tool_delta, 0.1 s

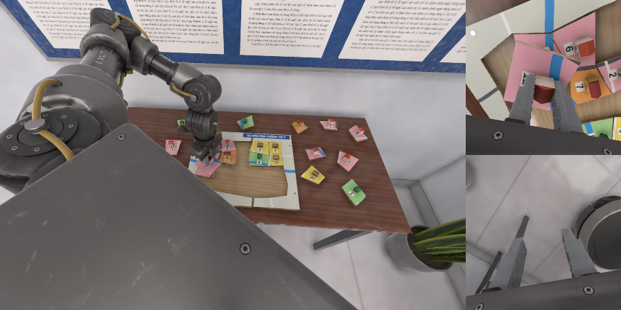R 606 587 -123, 0 100 0, -69 0 -73, 44. L -87 611 375, 0 100 0, 59 0 81, 21. Base. Head 40 57. Camera 1469, 0 84 54, 100 0 0

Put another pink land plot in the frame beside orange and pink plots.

R500500500 L468523508500500453492 B500500500
